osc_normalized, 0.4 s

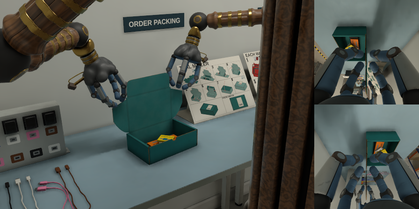R 655 -127 227, -6 42 -91, -77 56 31, 29, tips 0 -25 179, 25 0 179, 0 24 179, -24 0 179. L 625 186 227, 2 -43 -90, 64 70 -31, 30, tips 0 25 179, 25 0 179, 0 -24 179, -24 0 179. Base. Camera -406 577 590, 82 -46 -34, -50 -87 -4

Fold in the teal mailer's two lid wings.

[-0.022, 0.019, -0.175, -0.001, 0.063, -0.223, 0.69, 0.000, 0.000, 0.000, 0.000, 0.000, 0.000, 0.000, 0.000, 0.000, 0.000, 0.000, 0.000, -0.020, -0.021, -0.177, -0.003, 0.076, 0.222, 0.69, 0.000, 0.000, 0.000, 0.000, 0.000, 0.000, 0.000, 0.000, 0.000, 0.000, 0.000, 0.000, 0.000, 0.000, 0.000]
